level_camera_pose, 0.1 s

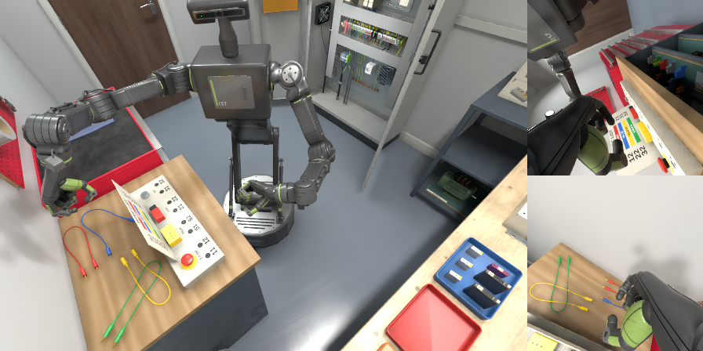R -527 548 356, 26 97 2, -76 22 -61, 15, tips 17 26 106, 17 69 107, 6 44 75, -10 40 66, -21 39 60. L -130 698 428, -83 30 -46, 49 -1 -87, 15, tips 17 -26 106, 17 -68 108, 6 -44 74, -10 -40 66, -22 -39 60. Base. Camera 1724, -6 78 62, 100 7 0
R368637339526597502424522439015t500500500i500500500m500500500r500500500l500500500 L468674357417530454549499413015t500500500i500500500m500500500r500500500l500500500 B500500500

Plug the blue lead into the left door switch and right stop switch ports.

L468675357417530454549500413015i499500500 B497495510
